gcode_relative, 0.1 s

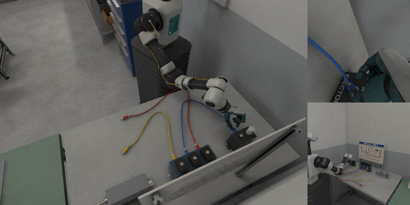R 687 -194 930, 54 -20 -82, 35 94 0, 8, tips 15 31 123, 16 64 124, 6 43 74, -10 40 65, -22 39 59. Base. Camera 730 -766 1700, -45 40 -80, 69 72 -3

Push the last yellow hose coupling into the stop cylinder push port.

G91 G1 X1.8 Y-1.0 Z-2.7 A0.1 B0.2 C0.0 S7.2
M100 (thumb) 0.1 1.1 0.4
